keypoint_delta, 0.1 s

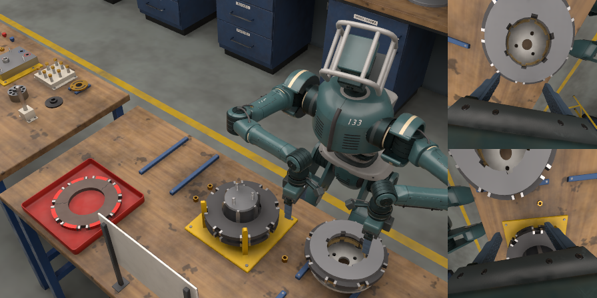R 195 1283 1112, 0 100 1, -56 1 -83, 89. L 417 1284 971, 1 100 0, 55 -1 84, 89. Base. Camera 1490, -2 68 74, 100 3 0

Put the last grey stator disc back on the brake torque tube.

R539515475498501501502500498 L539515482499501501502501499
